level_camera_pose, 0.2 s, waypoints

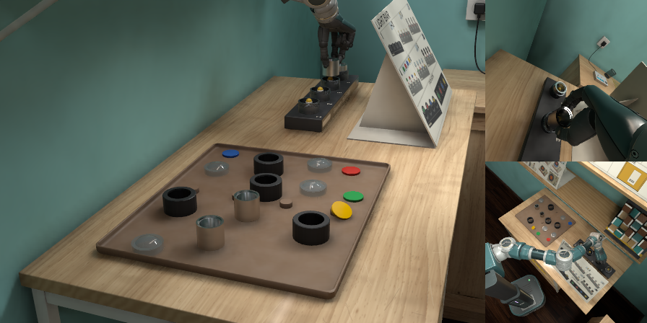R 218 383 1557, 0 100 0, 60 0 80, 36, tips 15 20 124, 24 71 125, 6 70 125, -10 43 56, -22 42 51. Base. Camera 494, -1 39 92, 100 3 0
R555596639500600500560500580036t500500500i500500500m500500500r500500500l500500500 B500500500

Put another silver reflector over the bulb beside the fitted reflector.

R555598639488599499560509580021t501517496i499491498m500491497r500499500
